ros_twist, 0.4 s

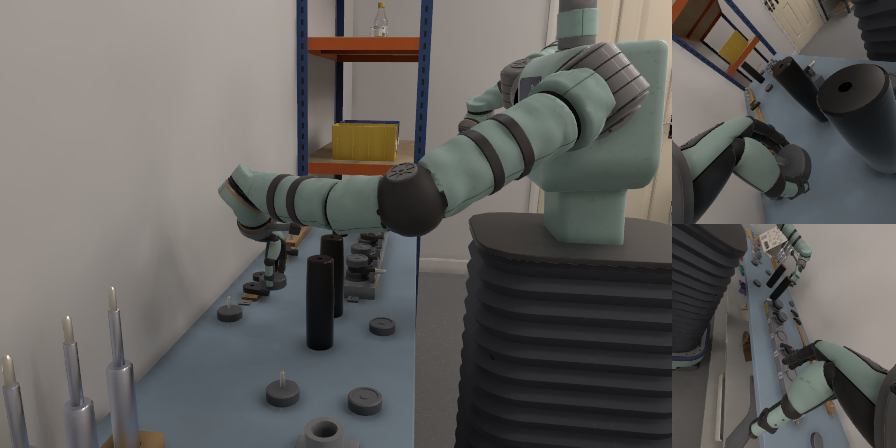R 170 -533 217, 0 0 -100, 70 71 0, 81, tips 13 -8 104, 18 84 106, 3 87 105. L 534 137 113, 0 0 -100, 0 100 0, 43, tips 13 -10 105, 17 -65 105, 3 -66 105. Base. Camera 287 1020 451, 15 -96 -25, -99 -15 1

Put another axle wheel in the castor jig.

right_twist: {linear: {x: -0.001, y: 0.008, z: 0.004}, angular: {x: -0.01, y: 0.00, z: 0.00}}
right_gripper: {position: 0.081}
right_thumb: {thumb_x: 0.000, thumb_y: 0.000, thumb_z: 0.000}
right_index: {index_x: 0.000, index_y: 0.000, index_z: 0.000}
right_middle: {middle_x: 0.000, middle_y: 0.000, middle_z: 0.000}
left_twist: {linear: {x: 0.000, y: 0.007, z: -0.001}, angular: {x: -0.01, y: 0.00, z: 0.00}}
left_gripper: {position: 0.028}
left_thumb: {thumb_x: 0.000, thumb_y: -0.006, thumb_z: -0.002}
left_index: {index_x: 0.000, index_y: 0.000, index_z: 0.000}
left_middle: {middle_x: 0.000, middle_y: 0.000, middle_z: 0.000}
cmd_vel: {linear: {x: 0.000, y: -0.030}, angular: {z: 0.000}}
